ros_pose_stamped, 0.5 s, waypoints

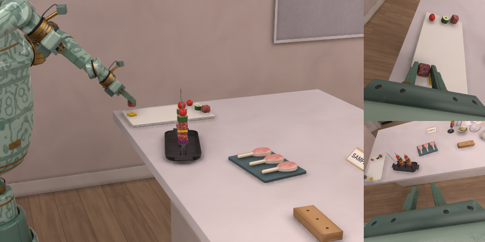R 524 -125 391, 48 52 -70, 74 -68 1, 34. L 286 569 71, 50 50 -70, 70 -71 0, 31. Base. Camera 1446 -1416 734, -40 86 -32, 91 42 -1
right_pose: {position: {x: 0.5244, y: -0.1248, z: 0.3911}, orientation: {x: -0.845, y: -0.373, z: -0.353, w: 0.152}}
right_gripper: {position: 0.0340}
left_pose: {position: {x: 0.2863, y: 0.5689, z: 0.0709}, orientation: {x: -0.853, y: -0.352, z: -0.356, w: 0.147}}
left_gripper: {position: 0.0308}
base: {forward: 0.0000, left: 0.0000, turn_left: 0.000}

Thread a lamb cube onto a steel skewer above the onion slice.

right_pose: {position: {x: 0.5244, y: -0.1249, z: 0.3911}, orientation: {x: -0.845, y: -0.373, z: -0.353, w: 0.153}}
left_pose: {position: {x: 0.3663, y: 0.5348, z: 0.1535}, orientation: {x: -0.866, y: -0.319, z: -0.360, w: 0.133}}
left_gripper: {position: 0.0298}
